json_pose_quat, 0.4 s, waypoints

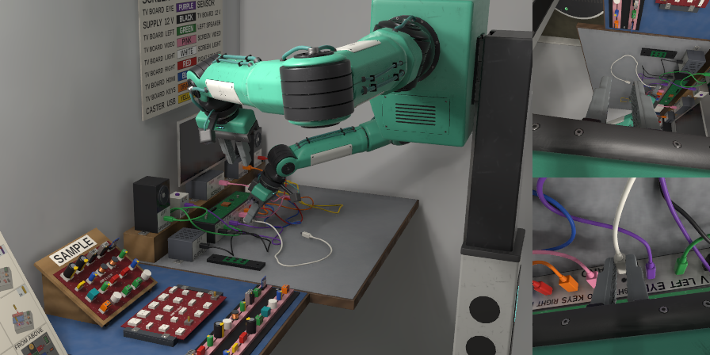R 579 -260 43, 47 0 -88, 1 100 1, 12. L 373 306 387, -5 -51 -86, 99 -10 0, 24. Base. Camera -227 1705 803, 34 -89 -29, -93 -36 1
{"right": {"position": [0.579, -0.260, 0.043], "rotation": [0.244, 0.004, 0.970, 0.002], "gripper": 0.012}, "left": {"position": [0.373, 0.306, 0.387], "rotation": [0.178, 0.717, 0.646, -0.194], "gripper": 0.024}, "base": [0.000, 0.000, 0.000]}

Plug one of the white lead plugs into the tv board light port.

{"right": {"position": [0.579, -0.260, 0.042], "gripper": 0.000}, "left": {"position": [0.372, 0.306, 0.387]}}
